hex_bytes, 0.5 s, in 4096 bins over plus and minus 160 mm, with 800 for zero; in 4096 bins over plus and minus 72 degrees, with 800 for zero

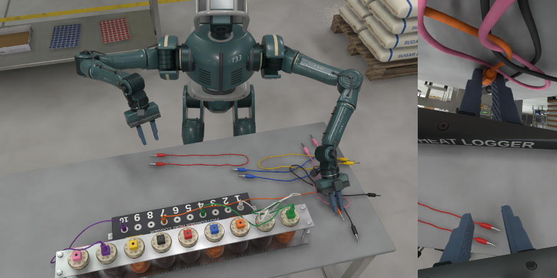R -215 1006 862, 19 92 -35, -88 0 -48, 36. L 466 1215 700, 24 70 -67, 94 0 33, 13. Base. Camera 2050, 0 76 65, 100 1 0

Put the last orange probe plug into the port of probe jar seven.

800800800800800800AD26C57B45F176888075DFFF800800800
